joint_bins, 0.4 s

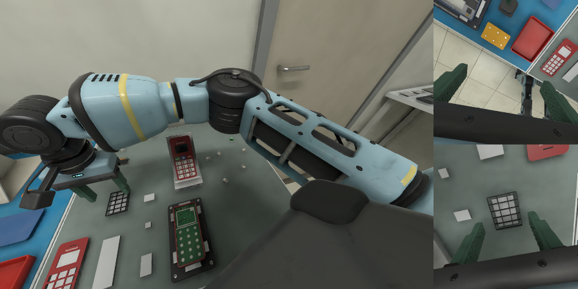R joints 131 0 -93 74 98 -89 -88, 523 70 61, 0 0 -100, 30 95 0, 66. L joints 146 70 -80 113 -70 114 -131, 417 365 213, 0 0 -100, 0 -100 0, 110. Torso joints 296. Base. Head -35 43. Camera 216 -47 399, 60 -42 -68, -57 -82 0

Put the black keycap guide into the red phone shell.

124 128 126 129 125 131 130 168 128 128 128 128 128 128 128 255 128 128 128 128 128 128
